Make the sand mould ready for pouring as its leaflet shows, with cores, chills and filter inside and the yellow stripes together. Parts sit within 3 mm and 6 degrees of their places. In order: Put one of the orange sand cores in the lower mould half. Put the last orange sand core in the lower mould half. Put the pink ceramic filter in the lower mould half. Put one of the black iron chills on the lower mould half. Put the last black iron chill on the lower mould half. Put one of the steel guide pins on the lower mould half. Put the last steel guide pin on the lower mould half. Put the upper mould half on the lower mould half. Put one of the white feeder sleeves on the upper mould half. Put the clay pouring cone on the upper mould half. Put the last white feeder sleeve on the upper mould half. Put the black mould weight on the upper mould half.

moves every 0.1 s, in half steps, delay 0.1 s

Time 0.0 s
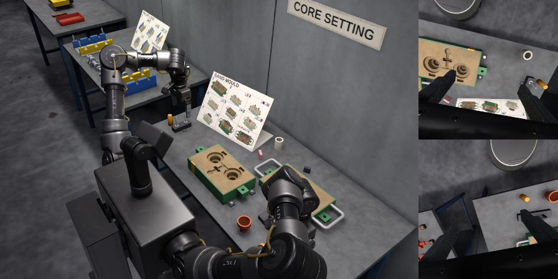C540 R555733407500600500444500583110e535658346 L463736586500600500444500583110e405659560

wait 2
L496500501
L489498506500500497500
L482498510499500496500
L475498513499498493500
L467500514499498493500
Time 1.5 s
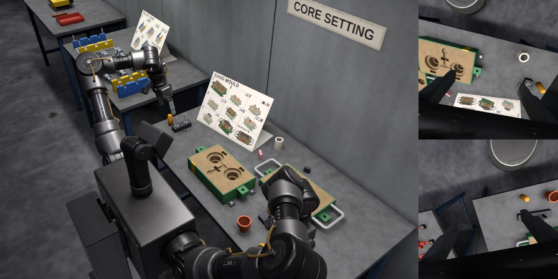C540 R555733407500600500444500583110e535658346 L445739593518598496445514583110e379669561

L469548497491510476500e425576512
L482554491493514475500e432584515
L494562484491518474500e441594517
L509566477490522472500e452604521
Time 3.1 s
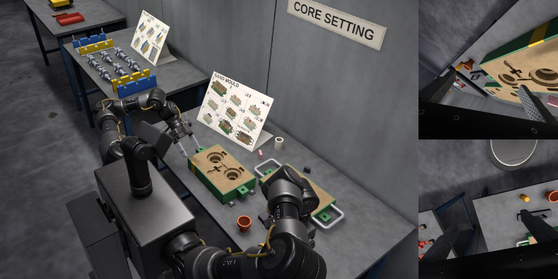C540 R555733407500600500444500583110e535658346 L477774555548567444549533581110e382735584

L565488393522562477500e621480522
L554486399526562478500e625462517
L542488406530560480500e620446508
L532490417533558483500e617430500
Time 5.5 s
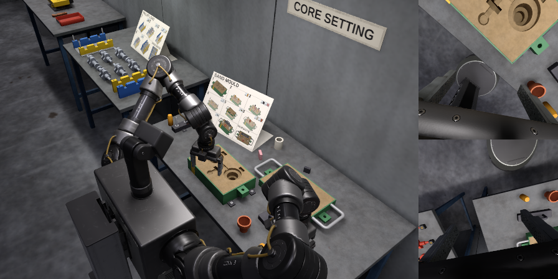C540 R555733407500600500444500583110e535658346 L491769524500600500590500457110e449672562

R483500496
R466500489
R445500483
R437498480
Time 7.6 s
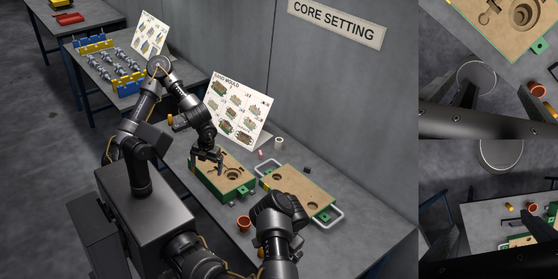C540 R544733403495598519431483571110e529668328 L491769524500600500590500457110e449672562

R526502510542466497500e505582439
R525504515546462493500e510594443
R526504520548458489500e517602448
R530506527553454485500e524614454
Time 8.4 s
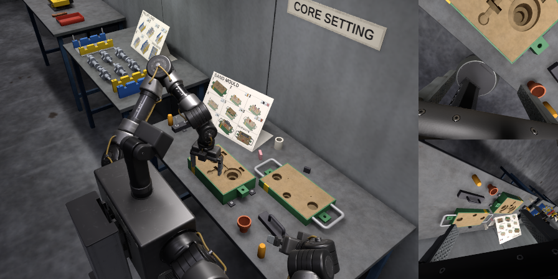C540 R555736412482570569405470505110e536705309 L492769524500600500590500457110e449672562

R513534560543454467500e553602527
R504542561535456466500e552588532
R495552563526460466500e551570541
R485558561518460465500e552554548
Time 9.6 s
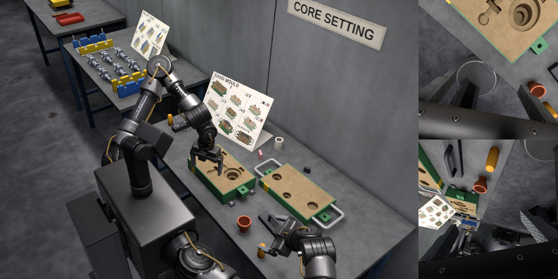C540 R545766443457565563449540424110e565734336 L492769524500600500590500457110e449672562

R475558513496446454500e536458572
R484554503493446454500e534450570
R493552495493448454500e525442565
R501548486492448455500e520436559
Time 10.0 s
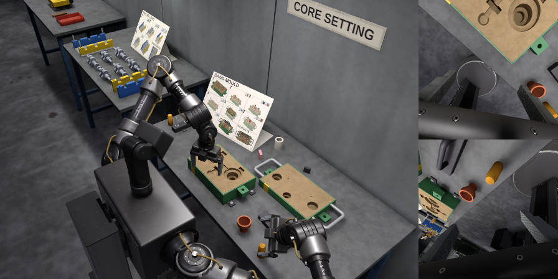C540 R541777445459579546492547412110e573727350 L492769524500600500590500457110e450672562

R511544478490450459500e513434554
R518536472487452462500e509434555
R525532467485456463500e505436547
R532526463485458463500e502438540
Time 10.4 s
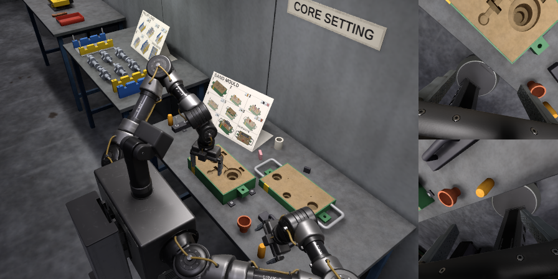C540 R544786441470591528533538414110e575715360 L491769524500600500590500457110e449672562

R535520461486462467500e495438535
R537512460484464471500e493440532
R537508460484468474500e492444528
R535504464485474476500e490452526
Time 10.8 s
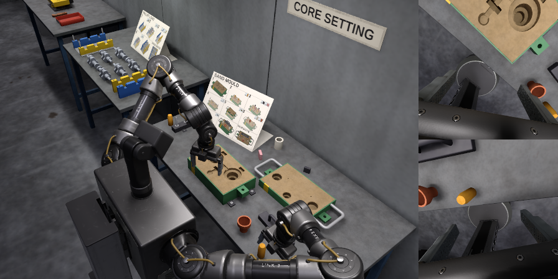C540 R550789434484598514560520423110e575703367 L491769524499600500590500457110e450672562

R535500466488478479500e488454520
R530498470489480483500e490462516
R525496474489484486500e491468515
R521498478491488489500e493476514
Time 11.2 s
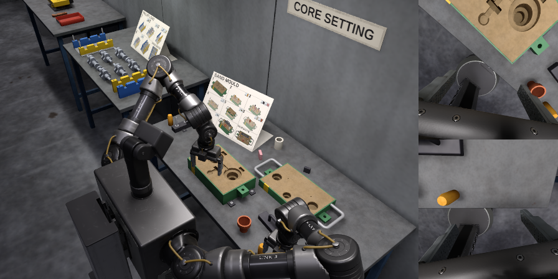C540 R556789428496600504573506432110e573695371 L491769524500600500590500457110e449672562

R514498486494492492500
R509498492
R503498497499498498500
hold
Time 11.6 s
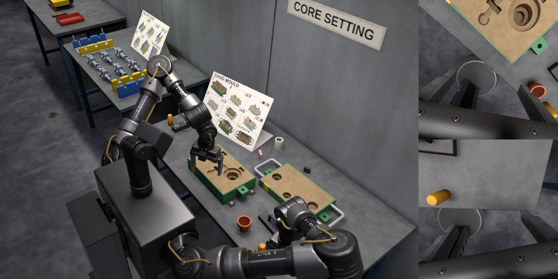C540 R559789425500600500576500436110e572692372 L491769524500600500590500457110e450672562

hold
hold
R488502523500500500460
R475504549500500500460
R462508580500500500460 L500500500
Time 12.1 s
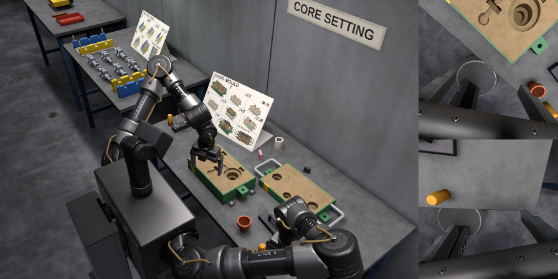C540 R559789426500600500577500436110e572691373 L491769524500600500590500457110e450672562

R455508596500500500460e496490622
R450516606498500501465
R452522599
R461534576500500500500
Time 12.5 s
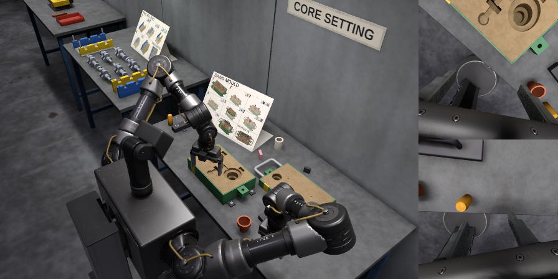C540 R551791443500600500577500436060e572690395 L492769524499600500590500457110e450672562

R477538547
R489530522
hold
hold
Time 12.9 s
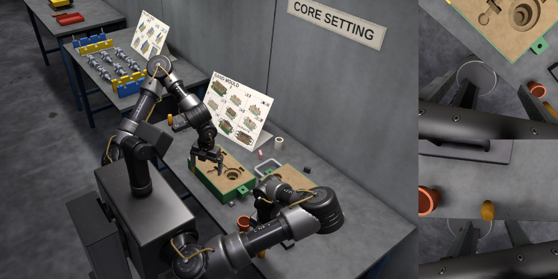C540 R545797454500600499577499436054e571695410 L492769524500600500590500457110e450672562

hold
hold
R502524499
R503548497
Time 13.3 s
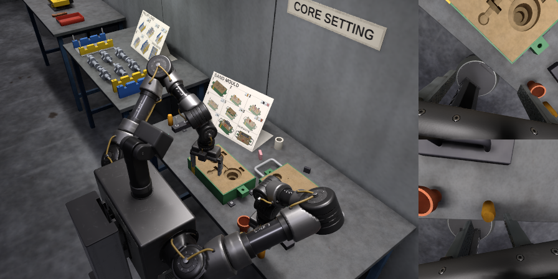C540 R545798454500600500577500436054e572695410 L491769524500600500590500457110e450672562

R502560496
R502548499501500502462e506534511
R498528501e502518509
R497510503
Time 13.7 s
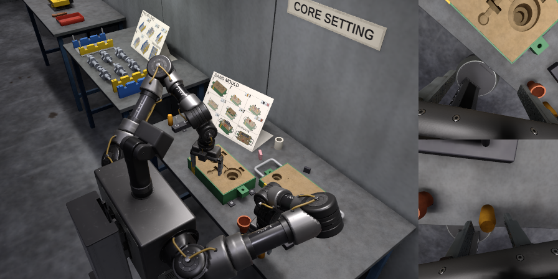C540 R546807453500600499577500436054e573702412 L492769524499600500590500457110e449672562

hold
hold
hold
R500496500
R500482500500504500500
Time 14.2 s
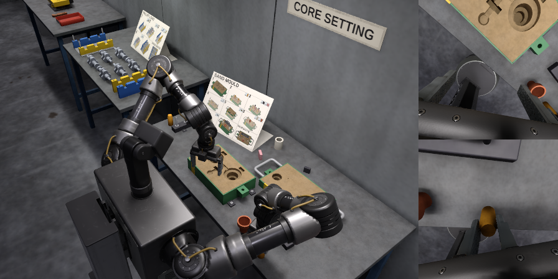C540 R545808454499600500577500436029e573703412 L492769524500600500590500457110e450672562

R500464500500508500500
R500448500500520500500
R500438500500532500500
R499432498500540500500
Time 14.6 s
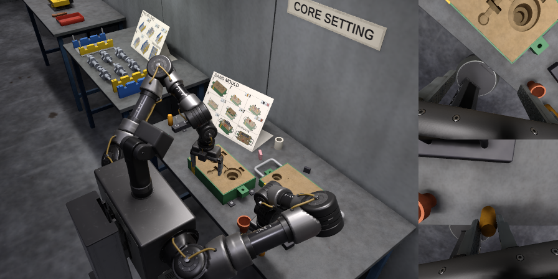C540 R545803454499600500573501432029e573699410 L492769524500600500590500457110e450672562

R500428500500544500500
R500428500499544498500
R500430500499544498500e479446481
R499442498500536500500e480452482
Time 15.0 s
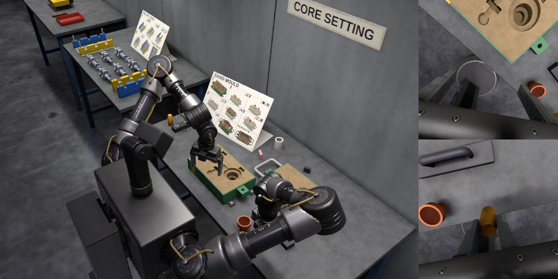C540 R545789454500600501551501414029e570690406 L492769524500600500590500457110e450672562

R500454500500528500500e486464483
R500472500498516501500
hold
hold
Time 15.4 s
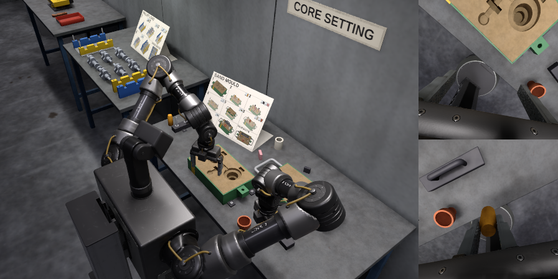C540 R545780454500600500533500406029e567683403 L491769524500600500590500457110e450672562

hold
hold
B496500500
B484500500
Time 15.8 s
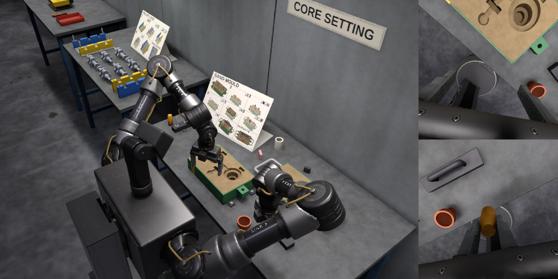C540 R545780454500600500533500406029e567682403 L492769524500600500590500457110e450672562

B467500500
R493496495502500499500 L492496494502500499500 B453500500
B446500500
L489494493 B447500500
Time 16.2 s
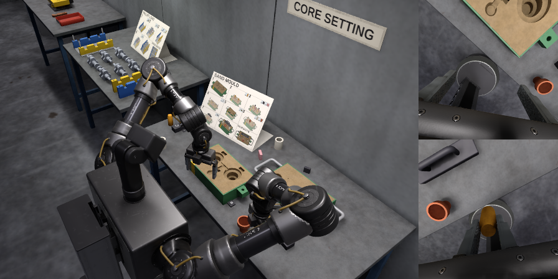C540 R537781448499600499533500406029e558683397 L483770519499600499590501457110e440672555

B455500500
B470500500
B486500501
B497500508
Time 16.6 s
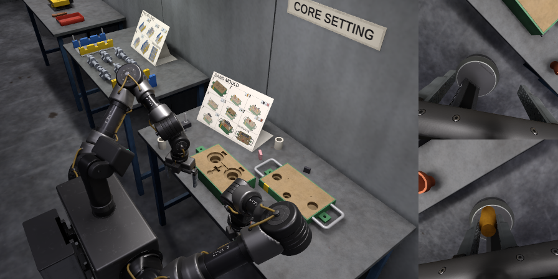C540 R520780436500600501533500406029e543682386 L466769507500600500590500457110e425672545

B501500520
R500500503 B501500534
L493498501 B500500547
B500500559
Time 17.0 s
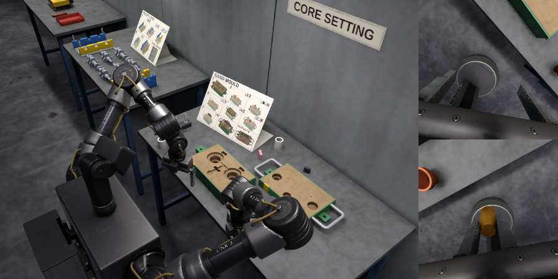C540 R520780442500600500538500407029e544683392 L462769510499600500592501461110e418672545

R497498502 B500500569
B500500574
B500500578
L497500499 B500500580
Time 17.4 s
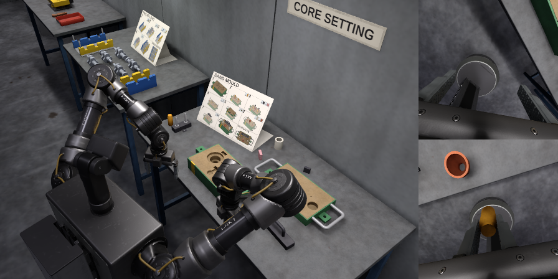C540 R512780462500600500554500416029e545683418 L443769518500600500598500479110e393672544

R497498499 B500500581
B500500576
B500500569
B500500560
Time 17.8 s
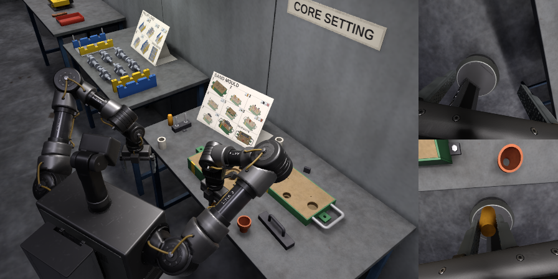C540 R498780484500600500572500430029e540682448 L418769523500600500600500501110e364672538

R504500497 B500500550
B500500538
L504500500 B500500524
R502500498 B501500511
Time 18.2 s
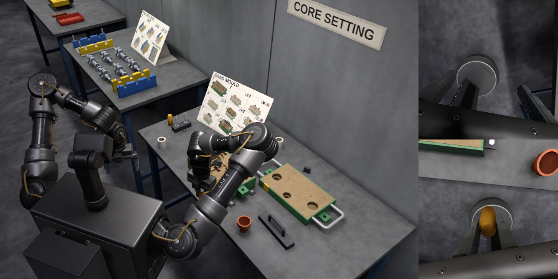C540 R487780496500600500581500442029e534683467 L402769523500600500599500516110e346672530

R504500498 B506500501
B517500496
B530500493
B542500491
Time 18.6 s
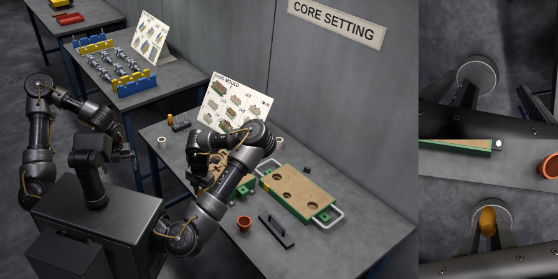C540 R486780499500600500582500443029e534683472 L401769525500600500598500518110e346672531

L503504510 B552499490
L502502506 B560499488
B565499488
B568499489
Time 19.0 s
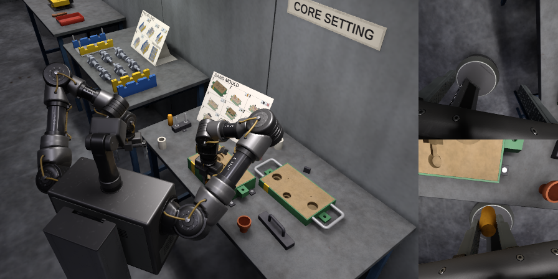C540 R496780516500600500580500441029e543683487 L411769545500600500599500515110e356672552

B568499488
B567499488
B562499489
B555499491
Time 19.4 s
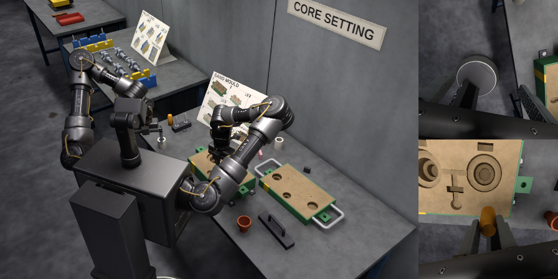C540 R509780539500600500578500438029e555683508 L426769570500600500599500512110e371672579

B544500493
B534500495
B521500496
B509500497
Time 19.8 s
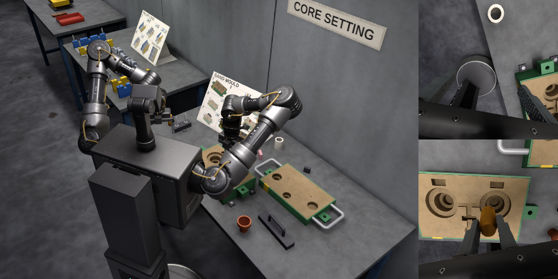C540 R519780555500600500577500436029e564683523 L437769588499600500600501509110e381672598

hold
hold
hold
hold
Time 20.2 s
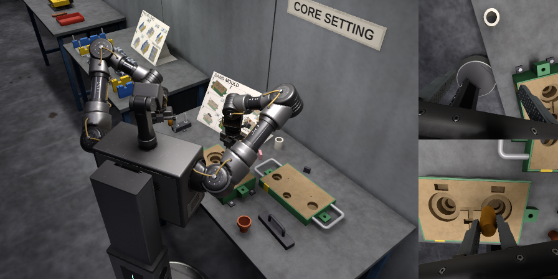C540 R520780556500600500577500436029e565683524 L438769589500600500600500509110e383672600

hold
hold
hold
R499498496500502500500 L498500502500500500460
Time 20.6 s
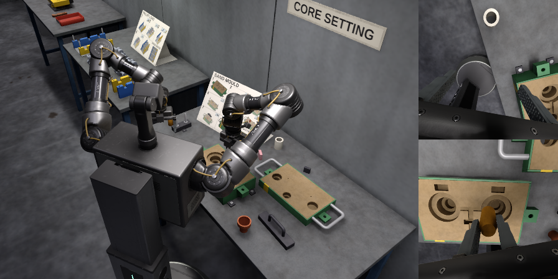C540 R520780557500600500577500436029e565683524 L438769590500600500600500509110e383672600

R501502492500510500500 L498508529500500500460
R502508484500518500500 L499516561500500500460
R502524475500528500500 L500526593500500500460
R502542471500534500500 L498530609500500500460
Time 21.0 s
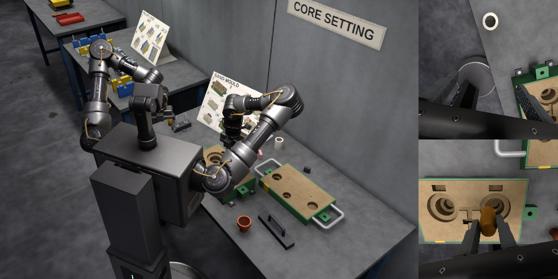C540 R520781555500600500573500432029e566683524 L438770594500600500600500509094e382674602

R502566473500530500500 L498532618e501534520
R501580482500520500500 L498532622e504542524
R500570490500510500500 L498534624e510552529
R499550496 L498534624
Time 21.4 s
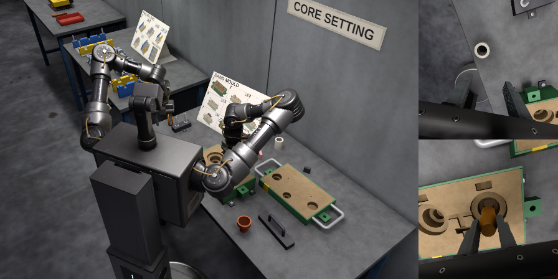C540 R521792550500600500559500419029e568691527 L437776616500600499600500509054e382681606

R500524500 L498534624e526552524
L498532622e534556523
L500532619e545552519
L500534621e559558517
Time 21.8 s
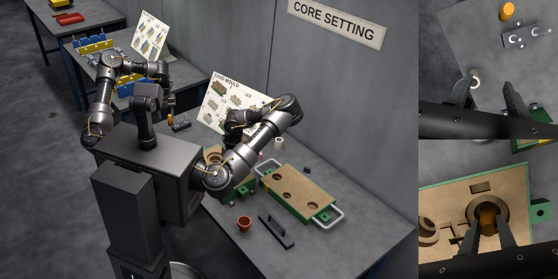C540 R521798550500600500558500418029e568696529 L437783639500600499600500509054e386692611

L500540619e571564514
L499548611e582576510
L501552587e576576505
L502550556e557572503
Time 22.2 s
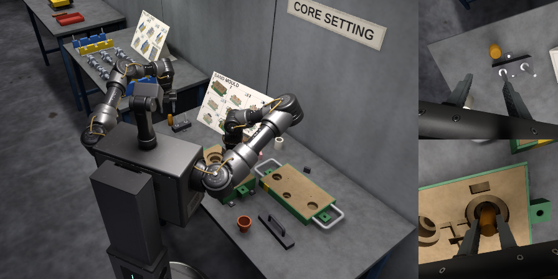C540 R521798550500600500558500418029e568696529 L436790662500600499600500509054e399704614

L502534528
L501516510502500500500
hold
L500500500
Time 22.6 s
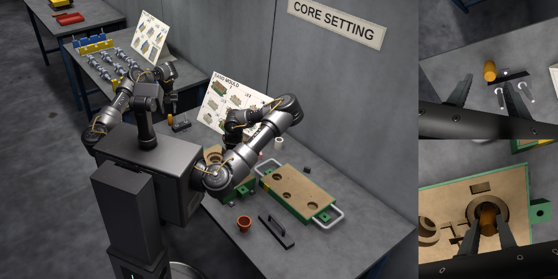C540 R521798550500600500558500418029e568696529 L436797669500600499600500509054e408714614

hold
R500502502
R503506504
R503508504
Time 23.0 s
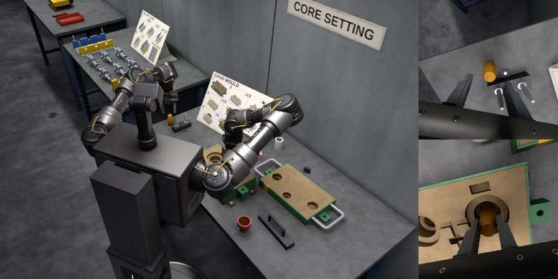C540 R521798550500600500558500418029e568696529 L436797669500600500600500509054e408714614

R502510502
R502512500
R500512500
R500512500
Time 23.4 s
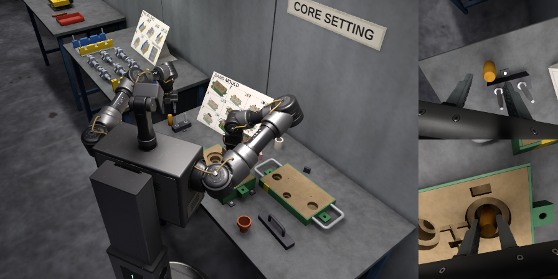C540 R521800550500600500558500418029e569698530 L436797669500600500600500509054e408713614

R500512500
R500512500
R500512500
R500512500
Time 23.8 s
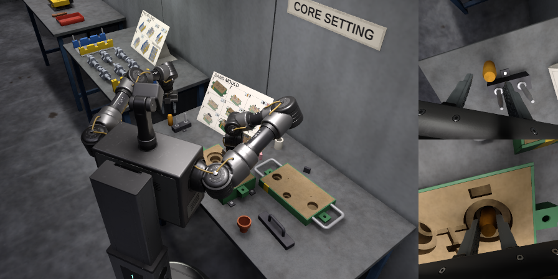C540 R521803551500600500558500418029e569700531 L436797669500600500600500509054e408713614

R500512498
R500510500
hold
R500500500
